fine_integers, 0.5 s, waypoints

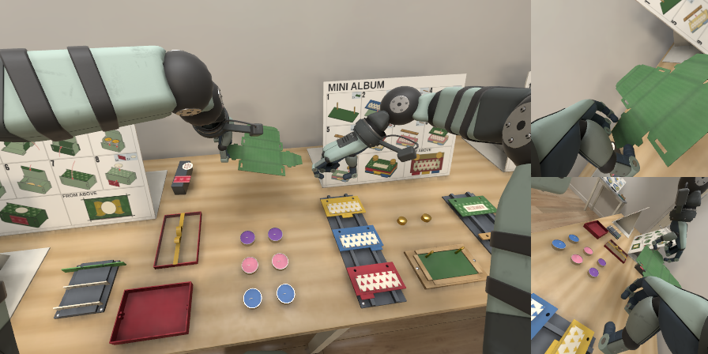R 502 -159 136, -9 0 -100, 4 100 -1, 28, tips 13 11 91, 13 67 91, 5 36 63, -8 34 55. L 543 85 186, 0 -1 -100, -100 -1 0, 27, tips 12 -12 91, 13 -67 92, 5 -38 52, -9 -36 47. Base. Head 0 46. Camera 135 0 525, 69 0 -72, 0 -100 0
50200,-15918,13551,-546,-30468,81,2758,1282,1143,9088,1312,6690,9130,504,3633,6274,-833,3371,5548,54287,8537,18644,22322,-22040,46,2748,1234,-1235,9100,1291,-6686,9220,531,-3800,5247,-879,-3641,4696,0,0,0,4,8011

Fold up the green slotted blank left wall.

50260,-15826,13180,-573,-30461,100,2741,1269,1177,9061,1313,6706,9134,505,3634,6293,-831,3371,5559,54385,9049,8533,22457,-21904,91,1233,1258,-1938,8948,1398,-5859,9018,533,-3802,5239,-878,-3649,4698,-1,7,0,4,8020
